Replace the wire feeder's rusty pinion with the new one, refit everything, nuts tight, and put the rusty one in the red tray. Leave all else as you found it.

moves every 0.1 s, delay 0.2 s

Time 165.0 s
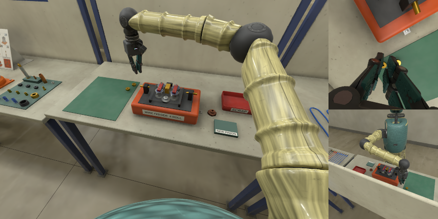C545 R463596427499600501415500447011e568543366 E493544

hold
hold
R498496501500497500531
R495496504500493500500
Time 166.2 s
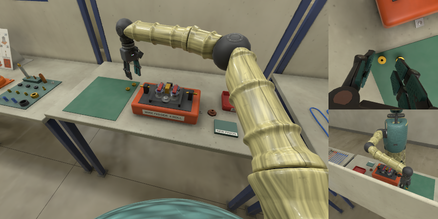C545 R455611435500600499428500431046e555552368 E493544

R499505500501495501500
hold
hold
hold
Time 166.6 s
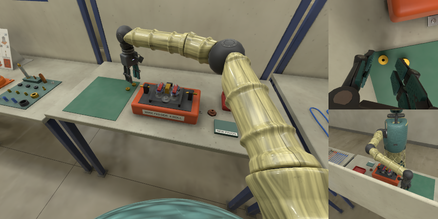C545 R453617436500600500436500423046e553556369 E493544

R499505499500500500491
R499511500
R499516500
R500517500
R500514499
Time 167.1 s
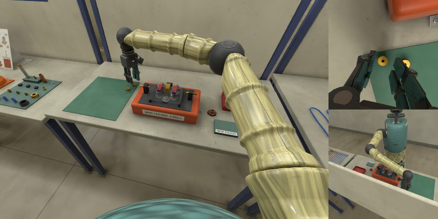C545 R453619436500600500436500423037e553557369 E493544

R500509500
R500504500
R500502499
R500501499500500500478
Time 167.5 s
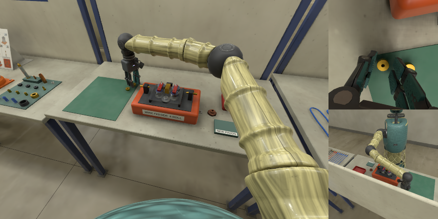C545 R453625436500600500436500423037e553560370 E493544

R500500500
hold
hold
R499498500
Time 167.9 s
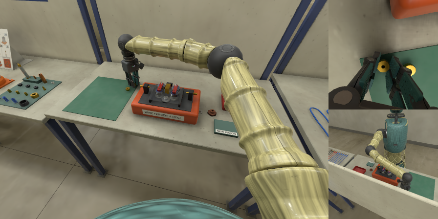C545 R453626436500600500436500423022e553560370 E493544

R499490500
R500480499500500500490
R503471497
R506468494
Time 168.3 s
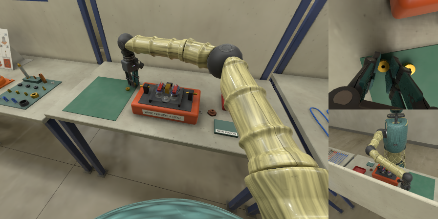C545 R453623436500600500436500423022e553558369 E493544

R513465488
R520463482
R524461479499499500500
R525462478
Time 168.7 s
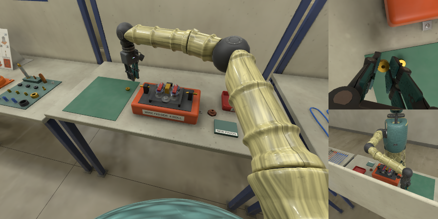C545 R456611434500600501436500423021e558552368 E493544

R526465477
R529469474499500499500
R533477471
R535487468
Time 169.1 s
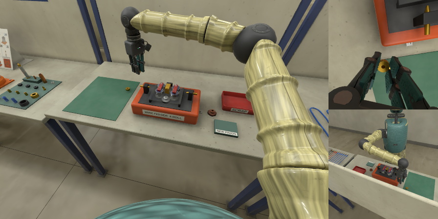C545 R466595424499600501436500423021e572543365 E493544

R537495467499499500500
R538499467
R536501468
R532502471
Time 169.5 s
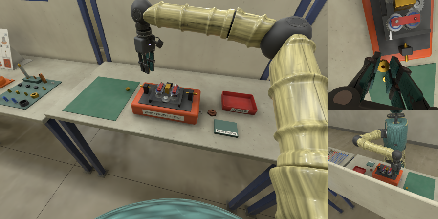C545 R481588411500600501437501422021e590538360 E493544

R524506478
R515508486
R506508494e507507499
R502504499
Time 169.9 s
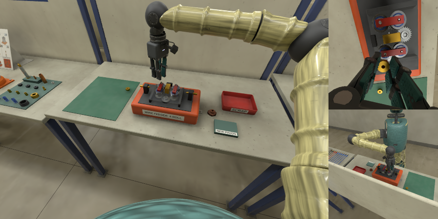C545 R495589399499600501437500422021e606538354 E493544

R500502500
hold
hold
R500500499
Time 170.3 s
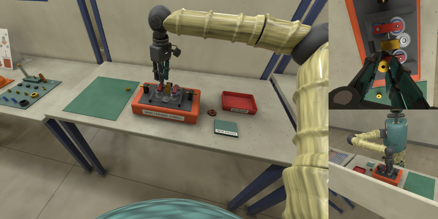C545 R496592398500600500437500422021e608540354 E493544

R500501499
R500502499
R500503499
R500504499
R499504500
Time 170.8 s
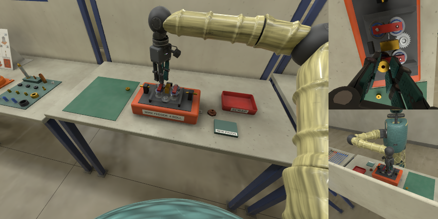C545 R496592398500600500437500422021e609540354 E493544

R499505500
R500505500
R500503499
hold
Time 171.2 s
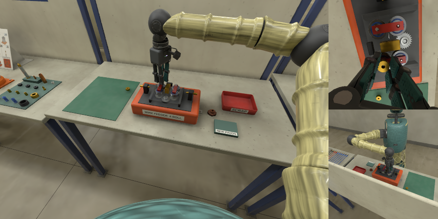C545 R496594398500600500437500422021e609541354 E493544

hold
R499502499500521500500
R499502499500543500500
R499502499500552500500
R499502499499552500500
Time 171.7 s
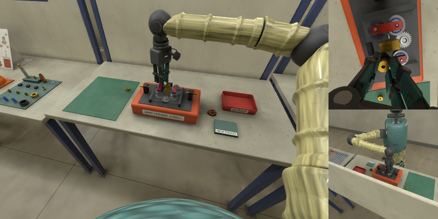C545 R496594398500600500428500430021e609540354 E493544

R500501499499553500500e499492498
R500501499500553500500
R500501499500553500500
R499501499500553500500
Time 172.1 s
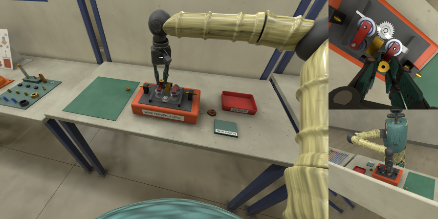C545 R496595398500600500400500500021e608536352 E493544

R499501499500553500500
R499501499500553500500
R499501499500553500500
R500501499500553500500e497489496
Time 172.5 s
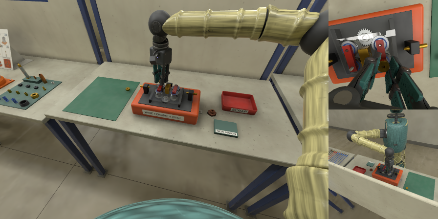C545 R496595398500600500429500571021e607530351 E493544

R500501499500553500500
R500501499500553500500
R499501499500552500500
R499501499500552500500
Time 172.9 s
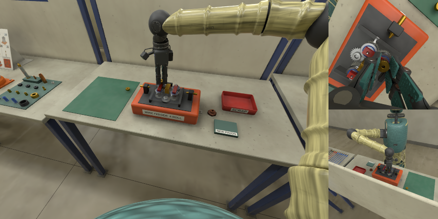C545 R496595398500600500500500600021e606524348 E493544

R499501499500553500500
R499501499500553500500
R500501499500553500500
R500501499500552499500
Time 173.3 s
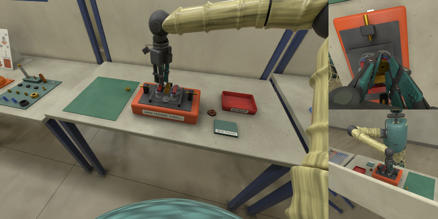C545 R496595398500600500570500571021e603517346 E493544

R499500499500552499500
R499500499500553500500
R499500499500553500500e489482492
R499500499500553499500
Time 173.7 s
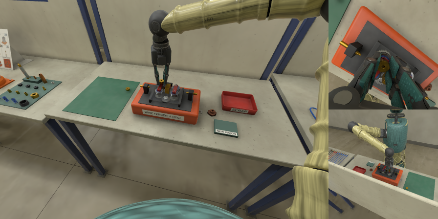C545 R496595398500600500600500501021e599509342 E493544

R499500499500553500500
R499500499500552500500
R499500499500552499500
R499500499500549499500
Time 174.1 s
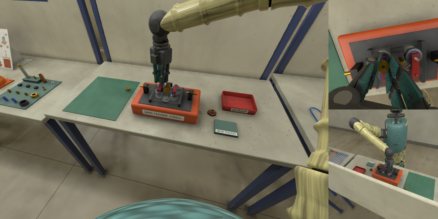C545 R496595398499600500571500430021e595500338 E493544

R499500499500534499500
R500500499500512500511
R500500499500482500500
R500500500500458500500
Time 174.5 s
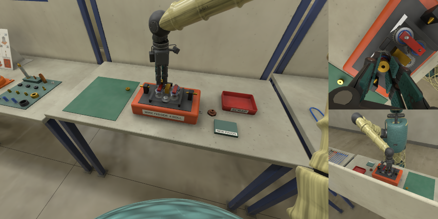C545 R497595398500600500512500401021e588491334 E493544

R499500500499447500500
R500500500500444499500
R500500500500444500500
R499500500500444500500
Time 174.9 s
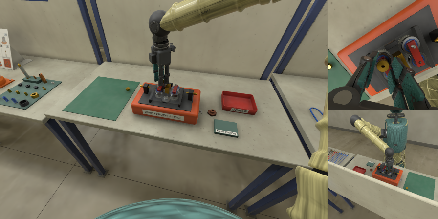C545 R496595398500600500558500418032e593498337 E493544

R499500500500444500500
R500500500500445500500
R500500500500446500500
R500500500499446500500e510523510
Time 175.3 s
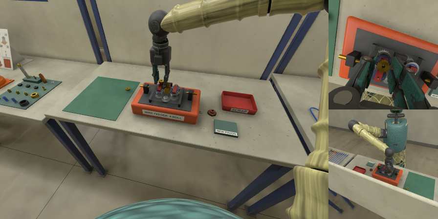C545 R496595398500600500599500489032e599507342 E493544

R500500499499447500500
R500501500500447500500
R499500499500447500500
R499500500500447500500
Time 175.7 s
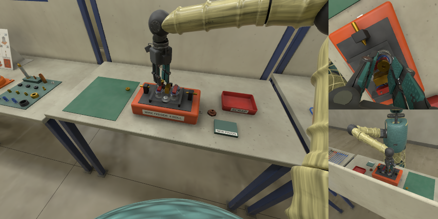C545 R497595398500600500577500564032e603517345 E493544

R499500500500447500500
R500501500500447500500
R500500500500447500500
R500500500500447500500e504517506
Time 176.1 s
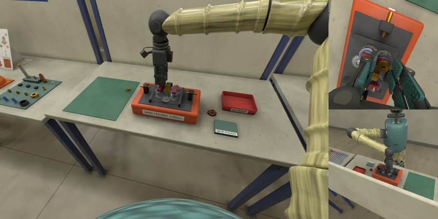C545 R496595398500600500508500600032e605523348 E493544

R499500500500447500500
R500501499500447499500
R500500499500447499500
R499499499500447500500
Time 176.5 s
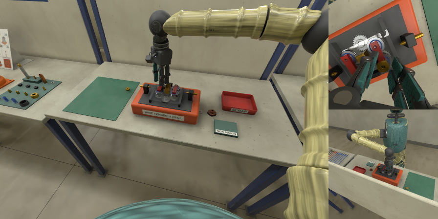C545 R496595398500600500434500575032e607530350 E493544

R500499500500448500500e503515504
R500500500500448500500
R500501500499447500500
R499500500499447500500
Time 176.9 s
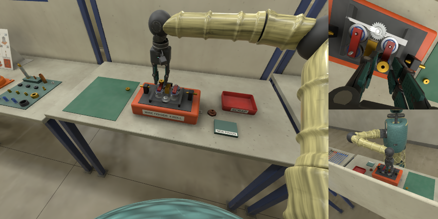C545 R496595398500600500400500506032e608536352 E493544

R499500500500451500483
R500500500501468499500
R500500500500485500500
R499499499500495500500
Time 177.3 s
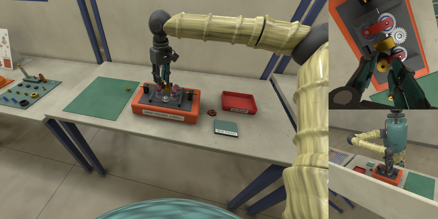C545 R496595398500600500424500435030e609540354 E493544

hold
hold
R499499499500500500490
hold
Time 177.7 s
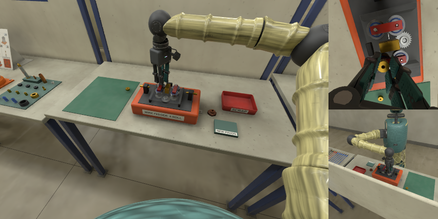C545 R496595398500600500434500425021e609541354 E493544

hold
R499499499500522500500e501498499
R499499499500545500500
R499499499500553500500
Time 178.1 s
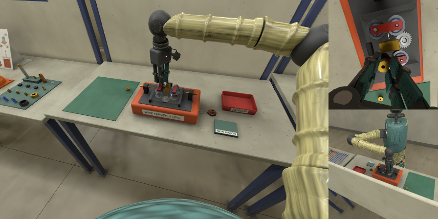C545 R496595398500600500434500425021e609541354 E493544

R499499499500553500500
R499499499500553500500
R499499499500553500500e499490497
R500499499500553500500
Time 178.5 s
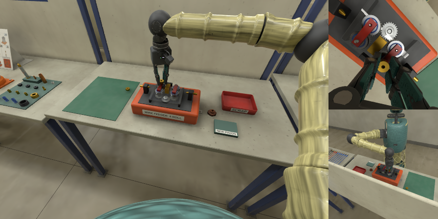C545 R496595398500600500401500487021e608537353 E493544

R500499499500553500500
R499499499500553500500
R499499499500553500500
R499499499500553500500
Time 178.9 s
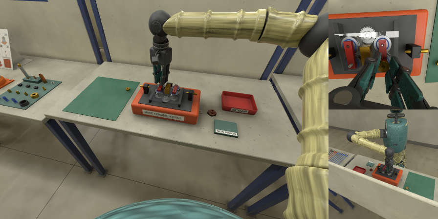C545 R496595398500600500421500562021e607532351 E493544

R500499499500553500500e497487495
R500499499500553500500
R500499499500553499500
R499499499500553499500
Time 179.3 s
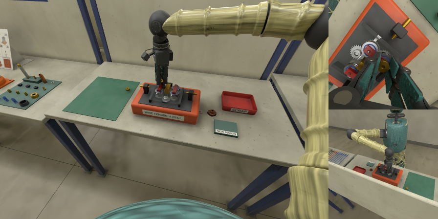C545 R496595398500600500489500599021e606526349 E493544

R499499499500553500500
R500499499500553500500
R500499499500553499500e493483494
R500499499500554499500
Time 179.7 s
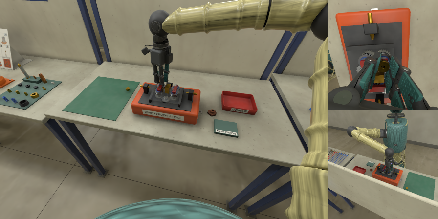C545 R496595398500600500563500578021e604518346 E493544

R499499499500553500500
R499499499500553500500
R499499499500554499500
R499498499500555499500
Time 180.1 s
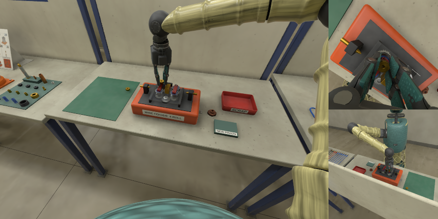C545 R496595398500600500600500509021e601511343 E493544

R499498499500556500500
R499498499500556500500
R499498499500556499500
R499498499500552499500e482478488
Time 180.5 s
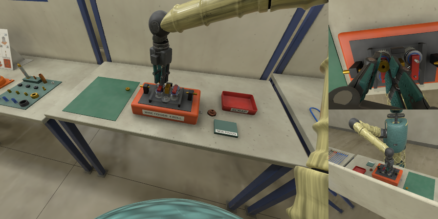C545 R496595398499600500574500433021e595501339 E493544

R499498499500535499500
R499498499500513500511
R499498499500483500500
R500498499500457500500
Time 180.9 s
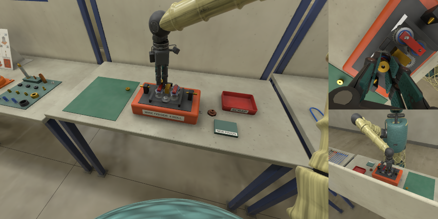C545 R497595398500600500513500401021e589493334 E493544

R501501501500446499500
R501501501500444499500
R499500500500444500500
R499500499500445500500
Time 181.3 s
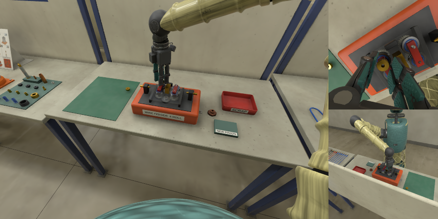C545 R496595398500600500558500419032e593498337 E493544

R500501500499446500500
R500500500499446500500
R500500500500447500500
R500500499500447500500
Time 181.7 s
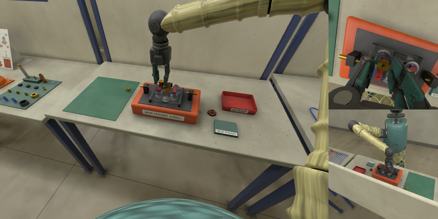C545 R496595398500600500599500488032e599508342 E493544

R499500499500447500500e508522509
R499500500500447500500
R500501500500447500500
R500500500500447500500
